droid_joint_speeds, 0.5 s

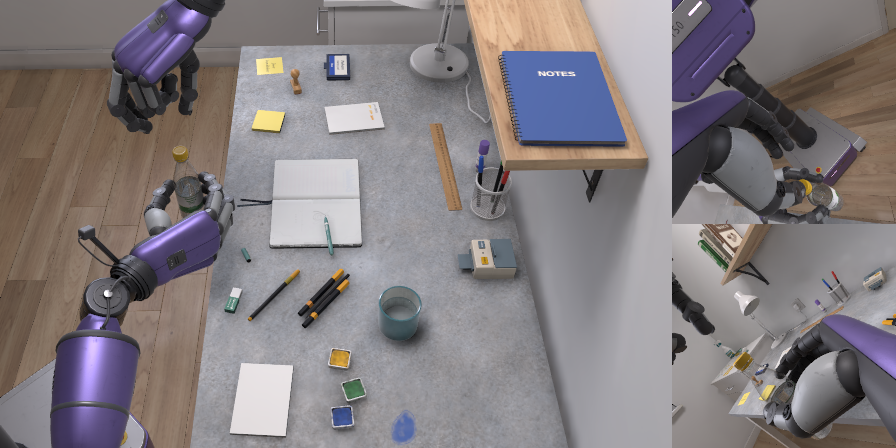R joints -3 29 -40 122 -50 -35 151, 654 -96 908, 60 78 -15, 79 -61 3, 48, tips 27 43 217, 37 118 219, 7 117 219, -22 116 212, -48 116 191. L joints 102 -8 -102 51 133 -113 -135, 659 -62 1093, -3 -3 -100, 96 -29 -2, 60, tips 27 -39 217, 41 -125 220, 11 -125 219, -18 -70 110, -38 -69 100. Torso joints 509. Camera 137 -1058 1995, 46 46 -76, 70 -71 -1

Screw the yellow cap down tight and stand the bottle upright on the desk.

[-0.34, -0.07, 0.44, 0.09, -0.09, 0.01, 0.03, 0.80, 0.000, 0.000, 0.000, 0.000, 0.000, 0.000, 0.000, 0.000, 0.000, 0.000, 0.000, 0.000, 0.000, 0.000, 0.000, -0.11, 0.48, 0.26, 0.32, 0.24, 0.30, 0.68, 0.64, 0.000, 0.000, 0.000, 0.000, 0.000, 0.000, 0.000, 0.000, 0.000, 0.000, 0.000, 0.007, 0.002, 0.004, 0.008, 0.001]
